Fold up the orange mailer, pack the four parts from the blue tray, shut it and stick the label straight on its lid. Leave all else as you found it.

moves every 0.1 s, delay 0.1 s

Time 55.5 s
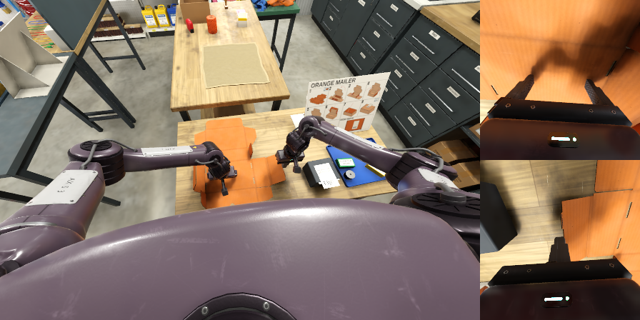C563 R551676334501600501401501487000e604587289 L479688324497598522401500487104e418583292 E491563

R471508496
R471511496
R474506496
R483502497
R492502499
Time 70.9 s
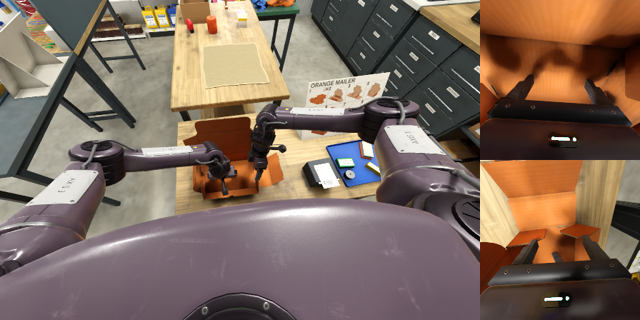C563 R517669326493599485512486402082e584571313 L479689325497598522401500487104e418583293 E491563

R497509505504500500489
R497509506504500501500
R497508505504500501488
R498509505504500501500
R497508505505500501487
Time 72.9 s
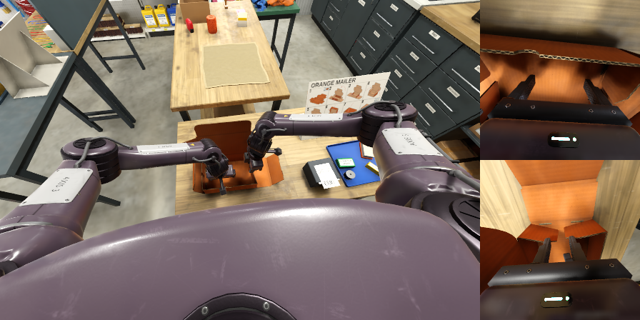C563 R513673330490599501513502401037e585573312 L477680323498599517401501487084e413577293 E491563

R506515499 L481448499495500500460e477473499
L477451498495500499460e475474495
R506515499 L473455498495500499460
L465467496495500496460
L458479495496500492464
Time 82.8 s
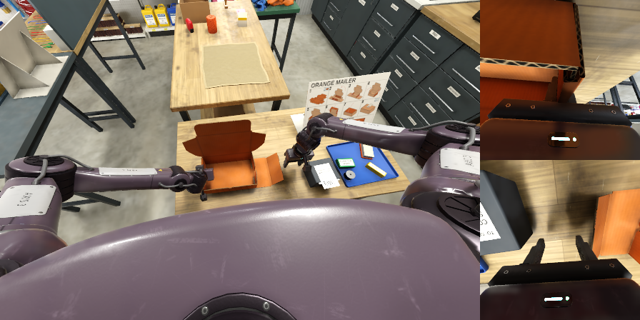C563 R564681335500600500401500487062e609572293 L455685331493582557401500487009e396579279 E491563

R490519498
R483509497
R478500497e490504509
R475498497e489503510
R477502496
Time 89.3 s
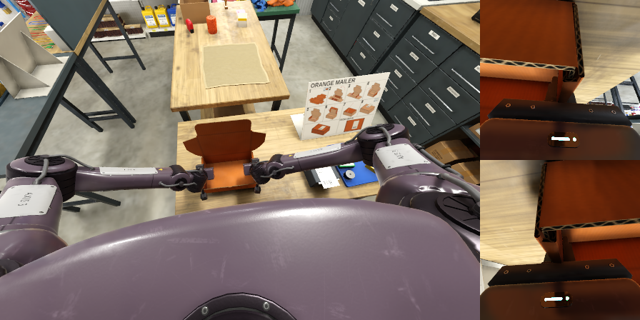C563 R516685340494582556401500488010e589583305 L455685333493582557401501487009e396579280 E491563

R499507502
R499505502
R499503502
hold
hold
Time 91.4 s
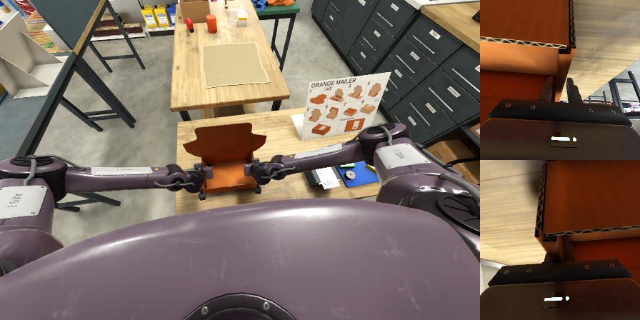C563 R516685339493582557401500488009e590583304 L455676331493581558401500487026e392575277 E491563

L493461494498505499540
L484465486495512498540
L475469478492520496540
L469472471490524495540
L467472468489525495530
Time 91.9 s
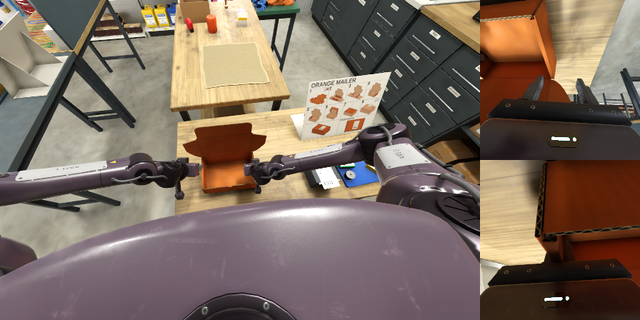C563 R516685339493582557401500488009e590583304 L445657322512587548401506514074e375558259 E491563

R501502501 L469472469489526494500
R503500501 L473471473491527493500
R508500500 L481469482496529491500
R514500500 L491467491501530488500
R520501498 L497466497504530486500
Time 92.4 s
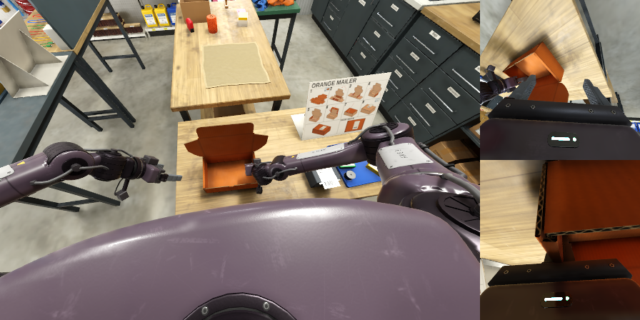C563 R520685339493581558401500489009e593581303 L433640311544586524424522561096e369549234 E491563

R524501498 L500466501505529485500
R527501498 L501472501505524488500
R528501498e513488497 L501481501504516492500
R527501497e511489497 L501490500502508495500
R526500498e511491496 L501496499500503498500
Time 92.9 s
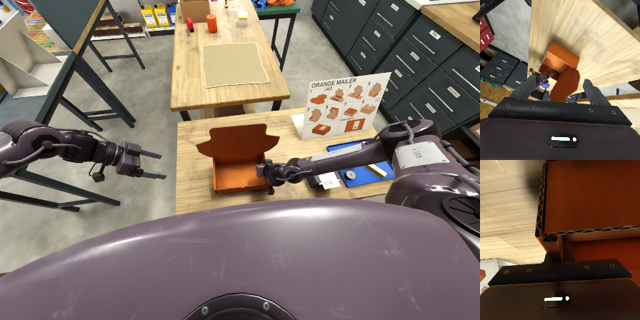C563 R533685338493582557401500489009e600576300 L432627311567574509457528586096e369548235 E491563

R522501498e511495493
R518501499e511500490
R513502499e507502492
R509504499
R505504500
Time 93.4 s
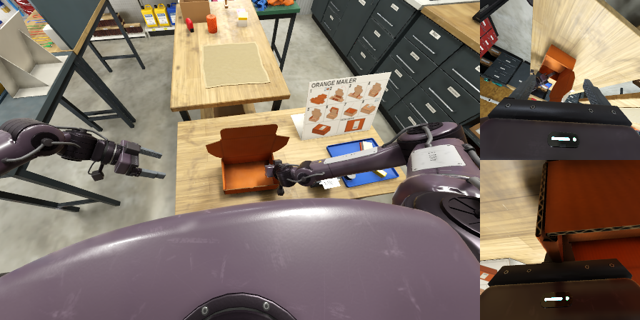C563 R541685337493582557401499489009e606574296 L432627311567574509457528586096e369548235 E491563

R504504500
R503504500
hold
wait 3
L503499499
R503504500502500500500
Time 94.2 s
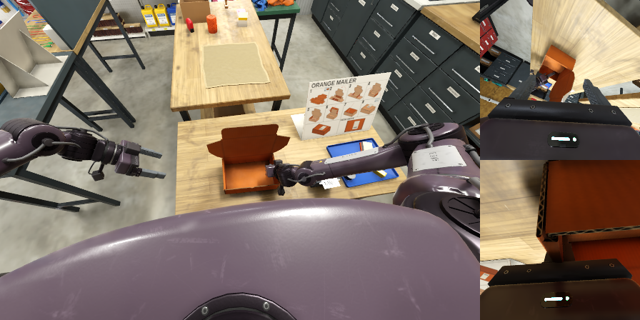C563 R541685337493582557401500489009e606574296 L432627311567574509457529586096e369548236 E491563

hold
hold
L513495505503503499500
L527491512506505497500e501496516
L540487519509508496500
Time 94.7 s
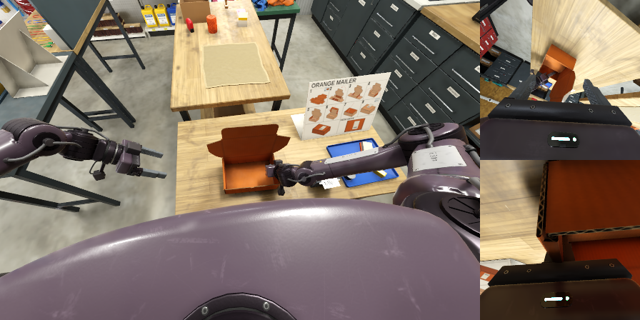C563 R542685338494582557401500489009e606574296 L436626313568573509460526588096e370547239 E491563

L548483524511510495500
L552483524511510494500
L551483524512510494500
L549484528515510495500
L547487531518509496500
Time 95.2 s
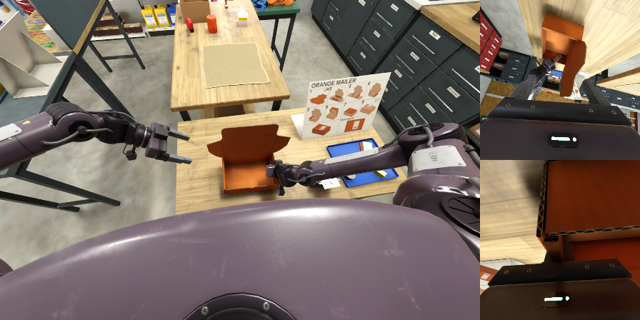C563 R541685337494582557401500489009e606574296 L462618326577564510480510597096e374548257 E491563

L545494531519507497500e515506535
L541502527517504498460e516508532
L535510518513502499460e515510526
L529516508508500500460e513510520
L522516503505499500500
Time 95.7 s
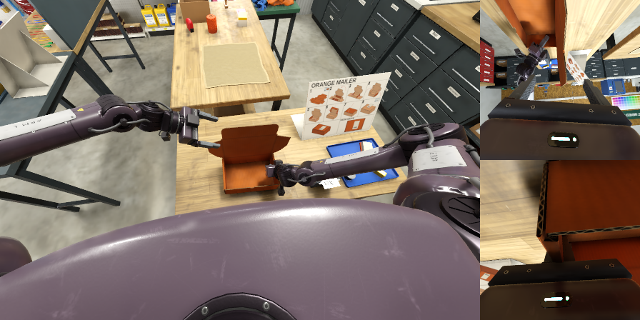C563 R541685337494582557401500489009e606574296 L483618339580556519490482598096e381552272 E491563

L517512502506499501500
L511510499513500502460
L507507496522500502460
L503507494529499503460
L501507493534499504464
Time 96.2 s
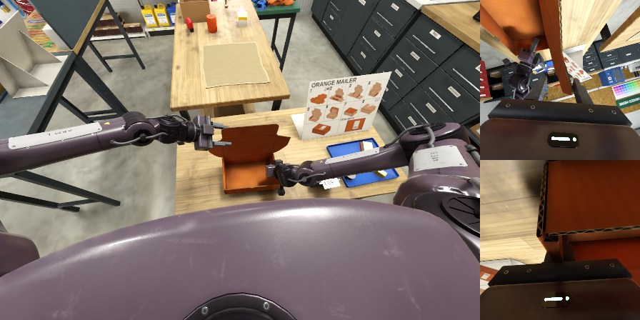C563 R541685337494582557401500489009e606573296 L491624339579551534490456589038e381558271 E491563

L501507493536500504500e498519489
L501508495537500504500e502522493
L501508498537499504500e507528497
L501510498537499504500e512533500
L501512499538500504497e517535503
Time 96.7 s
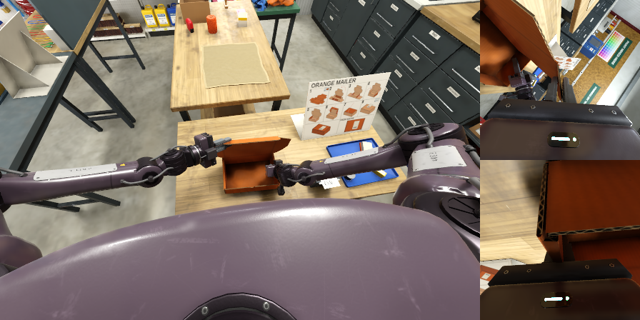C563 R542685338494582557401500490009e606574296 L491628337576524561495409542009e383571268 E491563

L500513499537500504500e522537505
L500511500537499504503e525537506
L500509500528499503500
L501505500513500502500
hold
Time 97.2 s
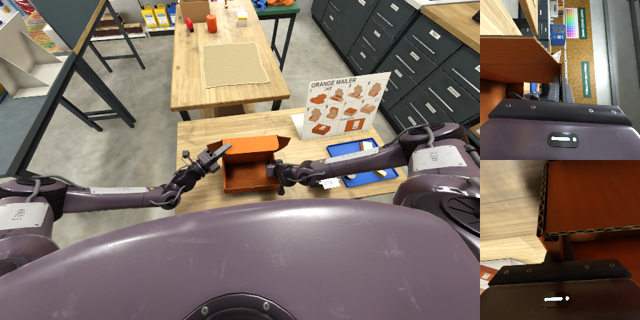C563 R541685338494582557401500490009e606574296 L491633336575490566501401484004e392585269 E491563

hold
R500500499500500500500 L500500500
hold
hold
L500500499
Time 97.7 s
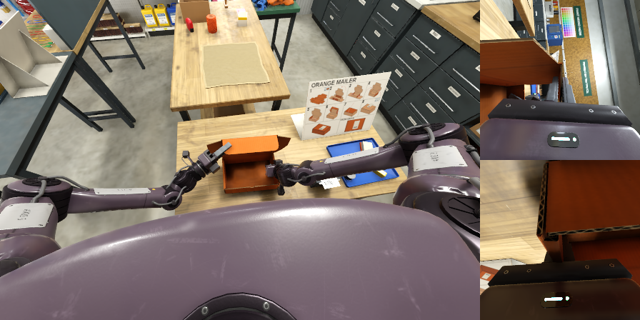C563 R541685337494582557401500490009e606574296 L491633336575490566502401483007e392585269 E491563

hold
L500503500507500501500
R501502500502499500500 L499508502525501502500
R501503500503498500500 L500512502535501503500
L500512501530501504500e535536493
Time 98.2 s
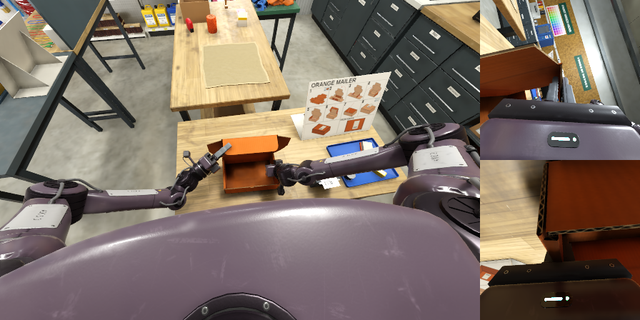C563 R541685337494582557401500490009e606574296 L491635337576473559504411454007e401595269 E491563

L500507500517500503540e521522493
L500503499500500500540e501503498
L499499497485500499540e482487501
L496496494475501498540
L489493487469501497540
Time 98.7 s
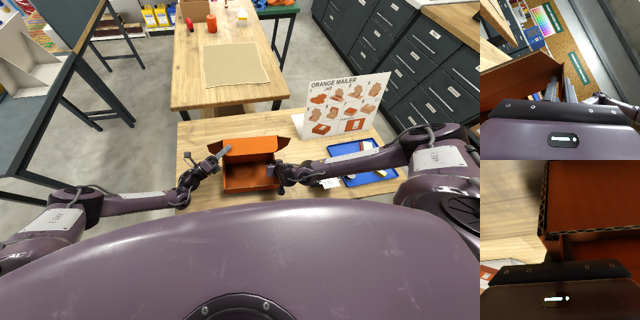C563 R541685337494582557401500490009e606574296 L490635336576476561504409459027e398594267 E491563

L477490477467500497535
R502504500 L471489471470500497500
L475491475477501497500
L483494485483501498500e480472485
L490497497485500499500
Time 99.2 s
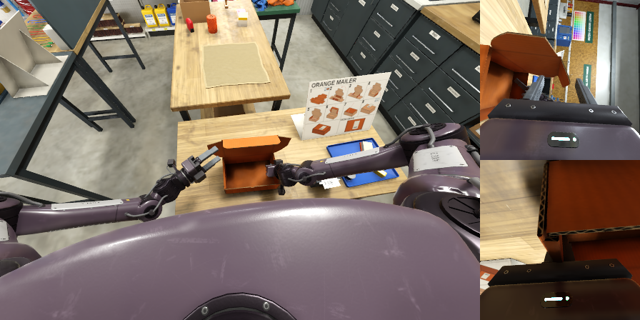C563 R542685338494582557401500489009e606574296 L478631325575504566499400507062e379574256 E491563

L493498507482499499500
L491498512475499498500
L488498514470499497500
L486498514468498497500
L486498514467498498500
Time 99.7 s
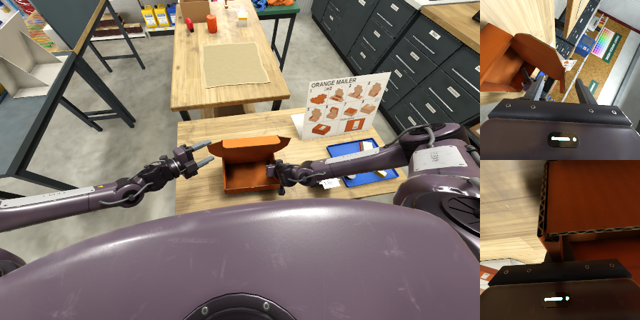C563 R542685338493582557401500489009e606574296 L471630331574531559494415553062e374562252 E491563

L487498513467498498500e498478507
L487497513467498497500
L487497513466498497500
L487496512465498498500
L487496512466498498500
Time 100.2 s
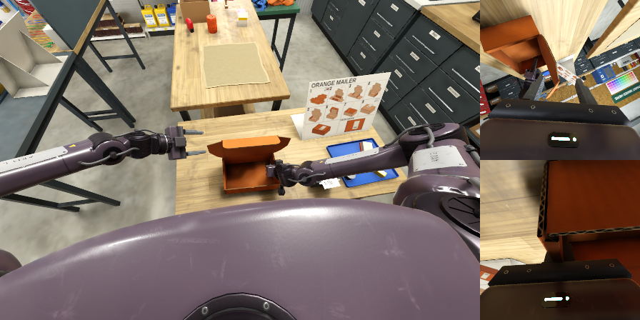C563 R542685337493582557401500489009e606574296 L463629338575558533487464592062e374553258 E491563

L488498512469498498500
L489504514473498498500
L491512520480499498500
L493526526490500499500
L495533527497500500500
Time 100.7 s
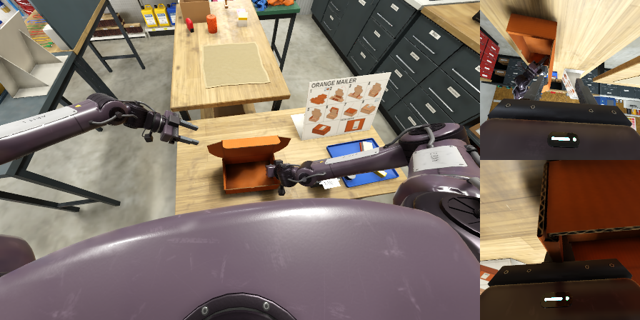C563 R542685337493582557401500489009e606574296 L457634349577564508484506599062e384554275 E491563

L496528521
L498518513
L499508506
L500502501
hold
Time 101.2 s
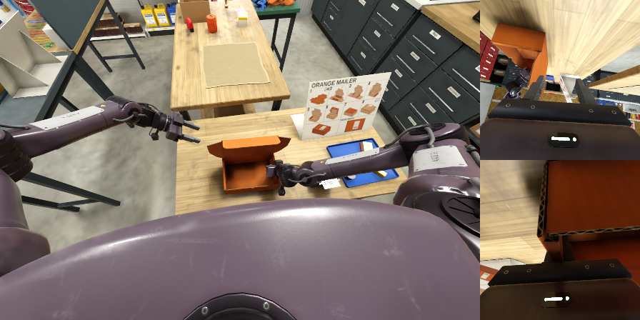C563 R542685337493582557401500489009e606574296 L455643356577564508484507599062e390559281 E491563

hold
L508506495e502501503
L516513490
L524514485
L528511480
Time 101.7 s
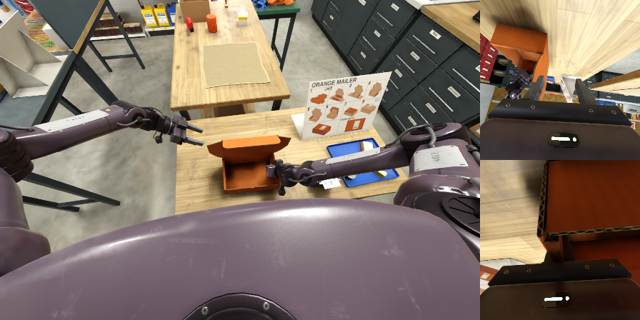C563 R542684337493582557401500489009e607573295 L462647352577564508484507598062e390560281 E491563

L523506471
L516502464
L517500464
L523499471
L530499485e505503505
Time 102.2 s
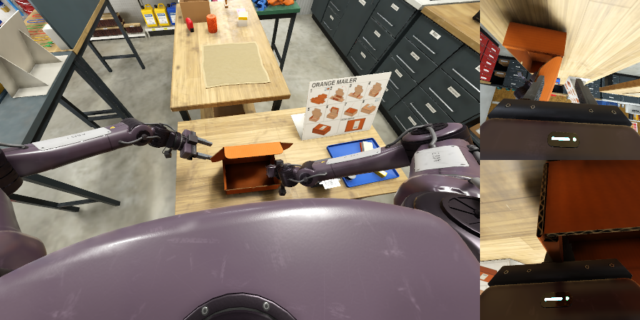C563 R542684337491582557401498487009e607573296 L473649336576564509484506598062e385562274 E491563

L535499497499500500468e513504515
L536499504
L531500507500501500500
L522499510501501500500
L514499512502501500500
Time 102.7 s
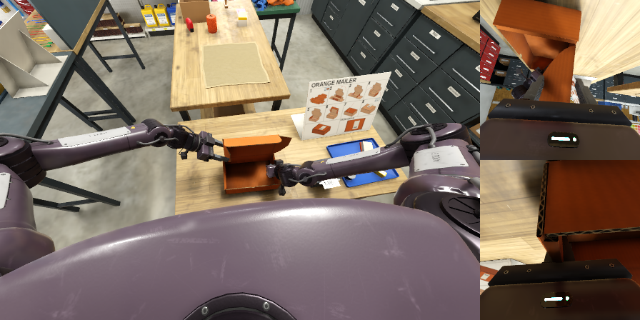C563 R542685337493582557401499489009e606573296 L488649337576564507485507599049e392565282 E491563

L507500510502501500500
L504500507502501500490
L501499504502500501478
hold
L500499499500500500500
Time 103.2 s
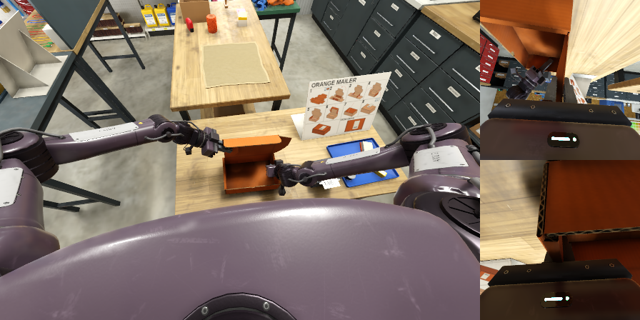C563 R542685337493582557401499488009e606573295 L490649341576564508486503599009e394565284 E491563

L500500499499500500521
hold
hold
hold
hold
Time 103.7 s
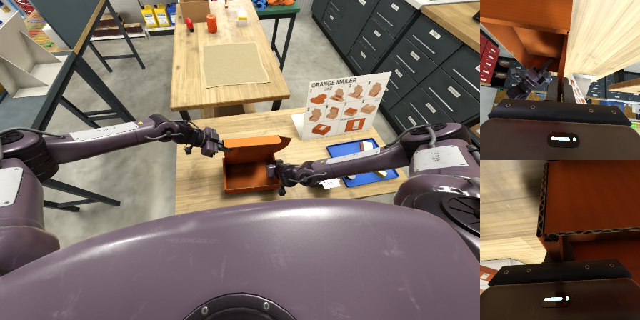C563 R542685337493582557401500488009e606573296 L490649341576565508487504599020e395565284 E491563

hold
L501499499500499500540
L499500497500499499540
L495500495499499499540
L486500494498499500532
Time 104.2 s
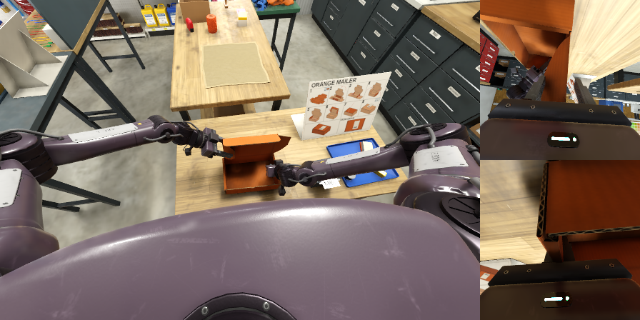C563 R542685337493582557401500489009e606573296 L489649340576564508485505599070e393566283 E491563

L477499494
L466499495499499500500
L458500495e484490485
L456500487
L456500478
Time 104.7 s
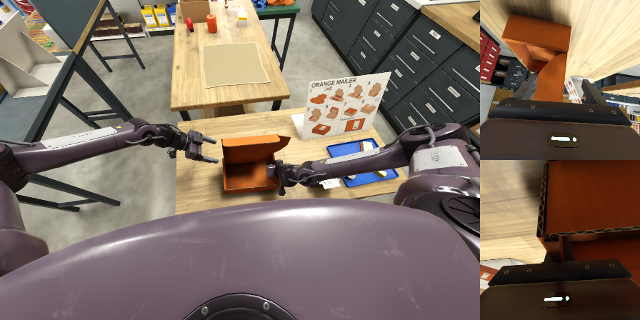C563 R542685337493582557401500489009e606573296 L470649336576564508484507598090e384561274 E491563

L457500470500500501500
L458499466499499501500
L459499463498499502500
L459499462498499503500
L460499462498499504500e487485464
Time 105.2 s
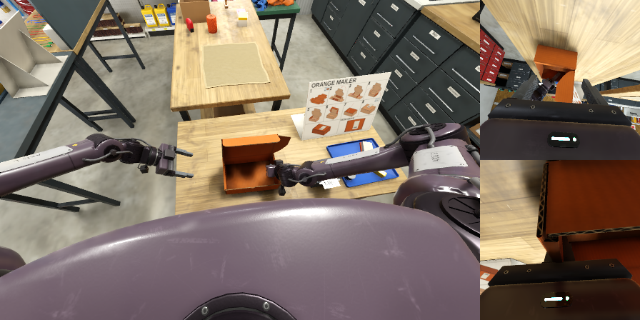C563 R542685337493582557401500488009e606573296 L446649318574567508482508598090e373556253 E491563

L460499462498499504500
L460498462498498504500
L459499460497498504500
L460499460497499503500
L463499464498499503500
